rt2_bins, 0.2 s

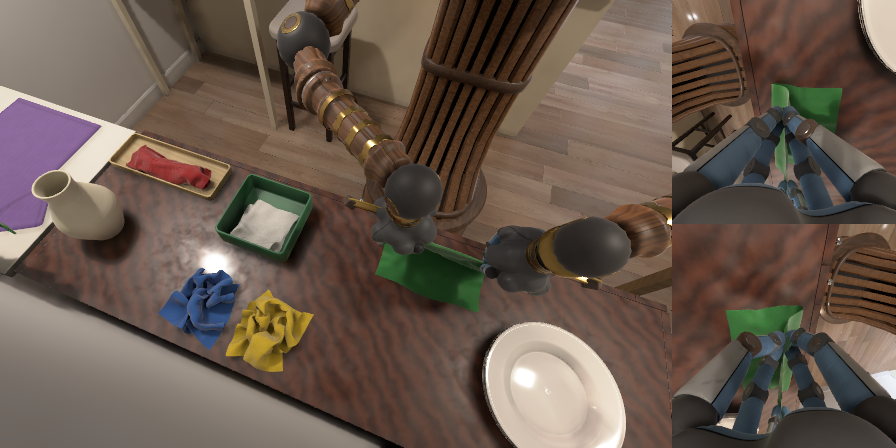R 681 -77 90, -26 5 -96, -69 68 22, 0, tips 0 -10 180, 13 2 182, 1 10 182, -12 -2 183. L 682 137 92, -26 -5 -96, 70 68 -22, 1, tips 0 10 183, 11 -2 184, 0 -11 183, -12 1 184. Base. Camera 1036 -112 745, -44 -15 -88, -35 93 2

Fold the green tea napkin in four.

0 138 127 122 128 142 128 255 128 128 128 128 128 128 128 128 128 128 128 128 137 127 122 128 140 128 255 128 128 128 128 128 128 128 128 128 128 128 128 128 128 128
